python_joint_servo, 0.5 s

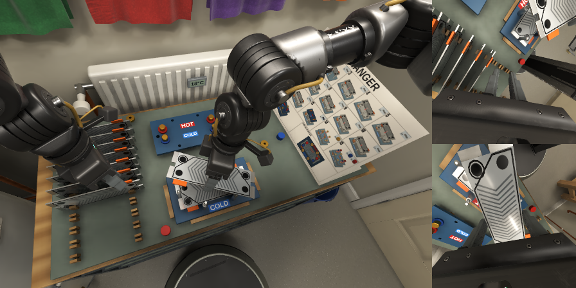R joints 91 12 -104 109 -64 1 -56, 424 -26 163, -10 20 -97, -87 46 18, 75. L joints 94 35 -106 107 -65 14 97, 460 184 181, -20 -25 -95, -88 -37 28, 22. Torso joints 816. Base. Camera 267 73 638, 42 -25 -87, -32 -94 12
right.servo_j([1.586, 0.212, -1.823, 1.896, -1.117, 0.010, -0.974])
right.gripper.move(0.075)
left.servo_j([1.634, 0.612, -1.855, 1.866, -1.137, 0.248, 1.686])
left.gripper.move(0.022)
torso.move(0.816)
base.move(0.000, 0.000, 0.000)

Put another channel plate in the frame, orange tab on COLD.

right.servo_j([1.627, 0.096, -1.904, 1.887, -1.183, -0.020, -1.225])
right.gripper.move(0.066)
left.servo_j([1.654, 0.561, -1.945, 1.874, -1.186, 0.073, 1.440])
